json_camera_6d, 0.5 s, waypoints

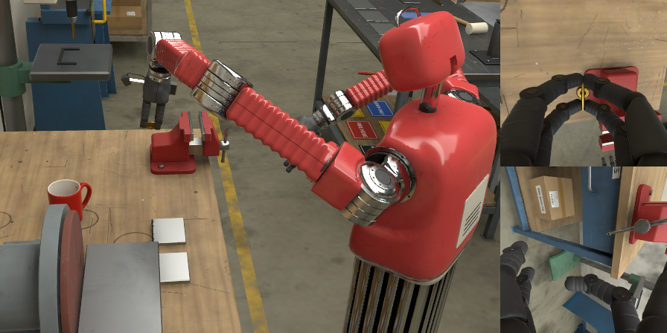R 79 -51 1944, -81 55 18, -56 -66 -50, 126, tips 18 -74 147, 18 103 129, -18 -14 125, -18 -74 147. L -264 -117 1686, -24 74 62, -7 -66 75, 0, tips 18 5 145, 18 -8 146, -18 -7 146, -18 6 146. Camera 1862, 6 -86 -51
{"right": {"position": [0.079, -0.051, 1.944], "rotation": [0.156, 0.512, -0.845, -0.559, -0.660, -0.503], "gripper": 0.126, "thumb": [0.018, -0.074, 0.147], "index": [0.018, 0.103, 0.129], "middle": [-0.018, -0.014, 0.125], "ring": [-0.018, -0.074, 0.147]}, "left": {"position": [-0.264, -0.117, 1.686], "rotation": [-0.967, -0.137, -0.213, -0.073, -0.656, 0.752], "gripper": 0.000, "thumb": [0.018, 0.005, 0.145], "index": [0.018, -0.008, 0.146], "middle": [-0.018, -0.007, 0.146], "ring": [-0.018, 0.006, 0.146]}}

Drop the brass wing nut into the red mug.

{"right": {"position": [0.079, -0.051, 1.944], "rotation": [0.155, 0.512, -0.845, -0.559, -0.660, -0.502], "gripper": 0.126, "thumb": [0.018, -0.074, 0.147], "index": [0.018, 0.105, 0.128], "middle": [-0.018, -0.014, 0.125], "ring": [-0.018, -0.074, 0.147]}, "left": {"position": [-0.392, -0.043, 1.567], "rotation": [-0.949, -0.250, -0.191, 0.003, -0.614, 0.789], "gripper": 0.000, "thumb": [0.018, -0.019, 0.130], "index": [0.018, 0.028, 0.121], "middle": [-0.018, 0.029, 0.120], "ring": [-0.018, -0.029, 0.122]}}
